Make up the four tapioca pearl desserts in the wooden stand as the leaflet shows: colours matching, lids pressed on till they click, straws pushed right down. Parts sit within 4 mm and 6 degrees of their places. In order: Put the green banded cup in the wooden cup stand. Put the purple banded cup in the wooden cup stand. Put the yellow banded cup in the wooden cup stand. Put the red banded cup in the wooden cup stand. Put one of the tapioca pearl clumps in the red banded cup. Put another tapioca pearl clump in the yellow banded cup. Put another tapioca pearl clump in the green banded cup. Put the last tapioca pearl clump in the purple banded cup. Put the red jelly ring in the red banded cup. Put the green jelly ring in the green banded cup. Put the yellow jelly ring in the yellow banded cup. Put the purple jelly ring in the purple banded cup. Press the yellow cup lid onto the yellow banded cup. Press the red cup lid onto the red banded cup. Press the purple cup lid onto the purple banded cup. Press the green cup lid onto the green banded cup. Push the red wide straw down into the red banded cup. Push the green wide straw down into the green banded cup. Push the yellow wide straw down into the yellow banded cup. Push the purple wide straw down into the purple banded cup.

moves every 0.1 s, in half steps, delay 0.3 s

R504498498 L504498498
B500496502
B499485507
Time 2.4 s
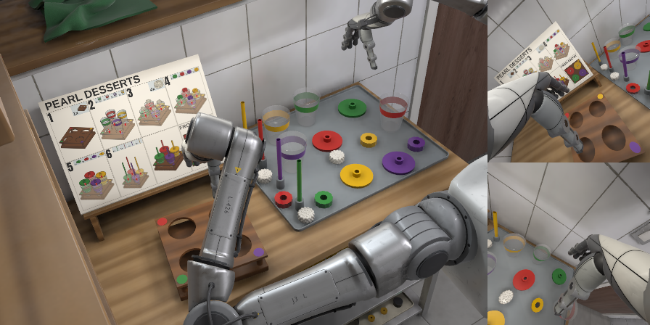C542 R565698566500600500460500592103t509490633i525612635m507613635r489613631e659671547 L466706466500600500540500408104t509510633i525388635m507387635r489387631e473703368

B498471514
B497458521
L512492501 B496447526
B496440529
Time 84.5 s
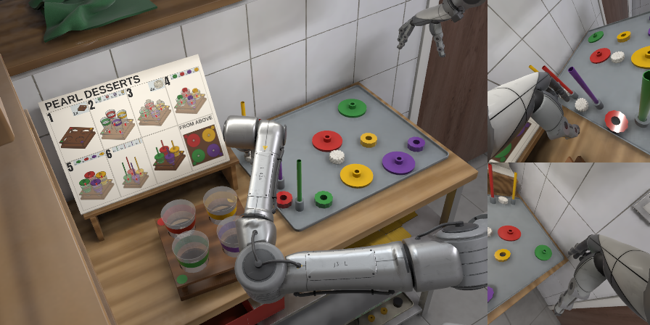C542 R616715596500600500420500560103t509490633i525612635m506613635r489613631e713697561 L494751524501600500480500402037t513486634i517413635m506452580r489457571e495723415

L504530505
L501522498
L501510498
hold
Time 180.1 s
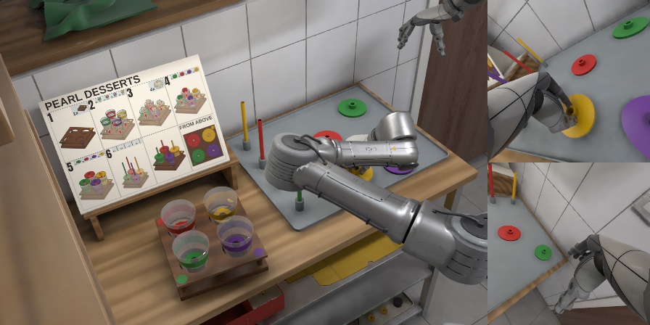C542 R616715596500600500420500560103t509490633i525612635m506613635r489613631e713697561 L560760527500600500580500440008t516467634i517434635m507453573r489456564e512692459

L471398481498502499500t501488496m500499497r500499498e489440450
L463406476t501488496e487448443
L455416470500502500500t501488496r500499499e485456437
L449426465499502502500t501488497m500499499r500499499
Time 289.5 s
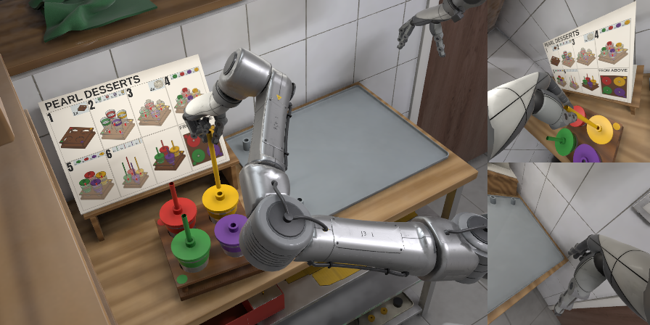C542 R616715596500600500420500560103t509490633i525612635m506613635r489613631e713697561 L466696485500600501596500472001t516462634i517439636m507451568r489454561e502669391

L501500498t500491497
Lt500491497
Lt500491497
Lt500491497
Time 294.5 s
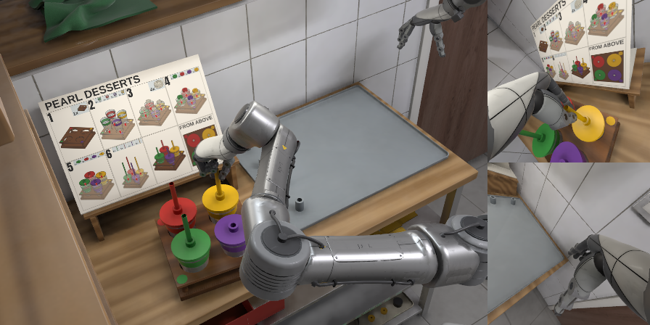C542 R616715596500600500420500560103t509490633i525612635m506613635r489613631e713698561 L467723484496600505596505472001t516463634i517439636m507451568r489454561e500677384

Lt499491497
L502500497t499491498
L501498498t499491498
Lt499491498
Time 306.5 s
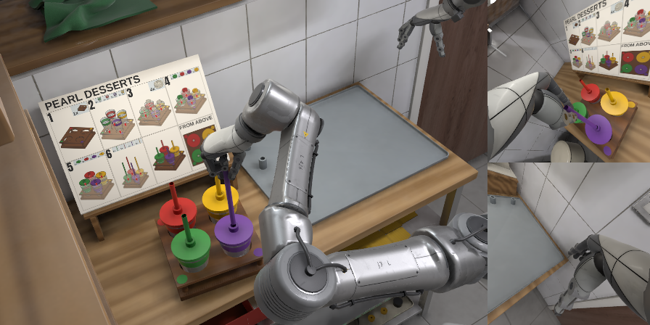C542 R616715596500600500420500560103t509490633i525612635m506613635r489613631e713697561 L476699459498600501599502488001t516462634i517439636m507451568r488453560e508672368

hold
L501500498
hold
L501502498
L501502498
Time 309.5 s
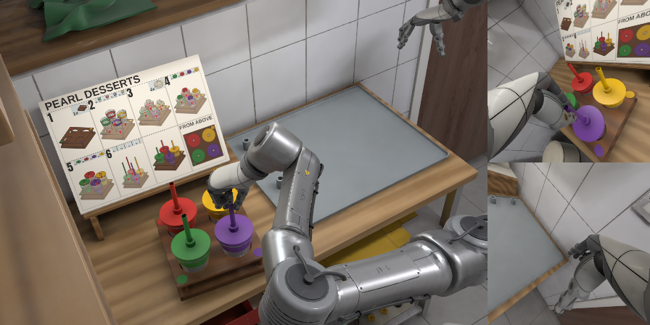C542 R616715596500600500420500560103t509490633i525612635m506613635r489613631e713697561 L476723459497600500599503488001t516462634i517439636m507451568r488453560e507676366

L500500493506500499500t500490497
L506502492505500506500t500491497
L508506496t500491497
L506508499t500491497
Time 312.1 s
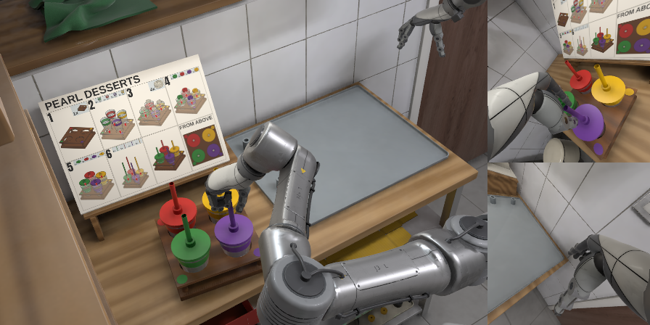C542 R616715596500600500420500560103t509490633i525612635m506613635r489613631e713697561 L475725459501600500599499488014t515471634i517428636m507453576r489456570e508676365

Lm499500502
L501496498m500500502
L501482498
L503464500
L504442498
L505426496
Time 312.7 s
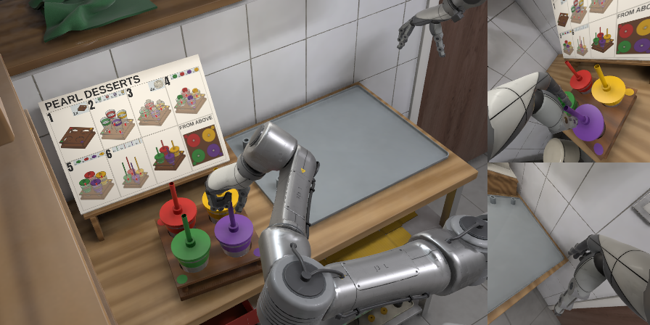C542 R616715596500600500420500560103t509490633i525612635m506613635r489613631e713697561 L475723459501600501599499488013t515470634i517429635m507453580r489457571e508676365

L508438489
L511458481
L518474469
L522482459
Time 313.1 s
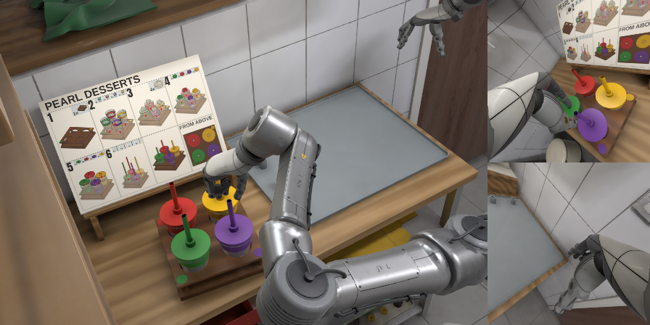C542 R616715596500600500420500560103t509490633i525612635m506613635r489613631e713697561 L476711458501600501599499488013t515470634i517429635m507453580r489457571e508674365

L523490462
L519496471
L509498484
hold
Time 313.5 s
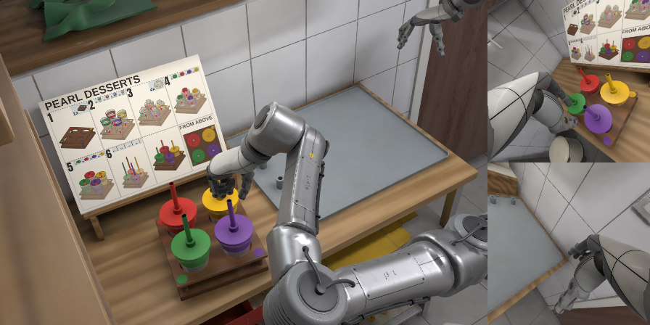C542 R616715596500600500420500560103t509490633i525612635m506613635r489613631e713697561 L480707451500600501599500488013t515470634i517429635m507453580r489457571e512674358

hold
hold
hold
hold
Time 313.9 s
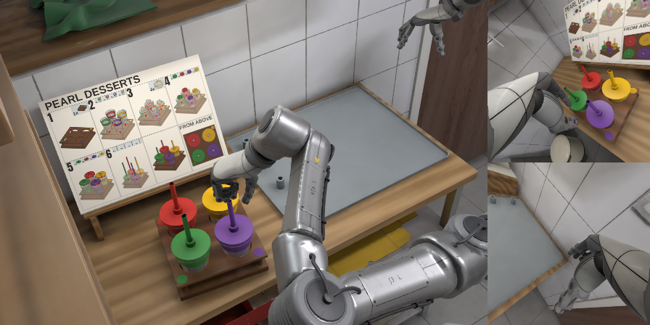C542 R616715596500600500420500560103t509490633i525612635m506613635r489613631e713698561 L481707449501600501599499488013t515470634i517429635m507453580r489457571e513674357

hold
hold
hold
hold
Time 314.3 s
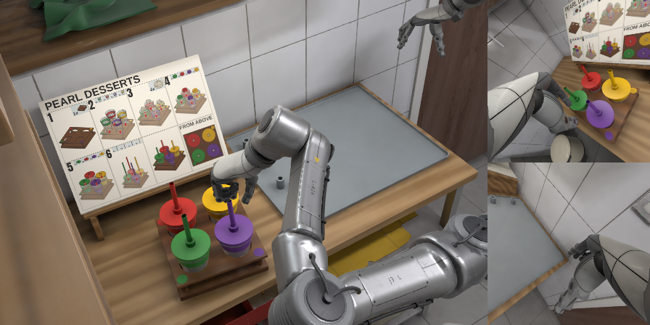C542 R616715596500600500420500560103t509490633i525612635m506613635r489613631e713697561 L481707449501600501599499488013t515470634i517429635m507453580r489457571e513674357

hold
hold
hold
hold
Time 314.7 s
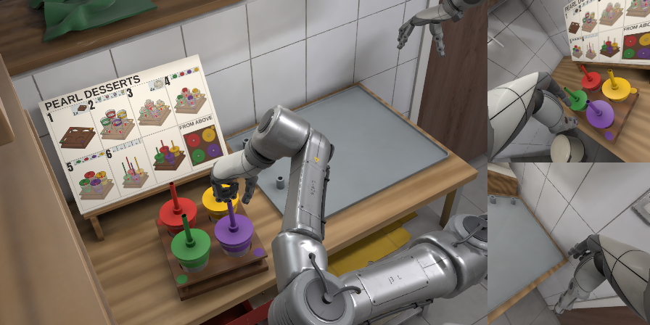C542 R616715596500600500420500560103t509490633i525612635m506613635r489613631e713697561 L481707449501600501599499488013t515470634i517429635m507453580r489457571e513674357

done
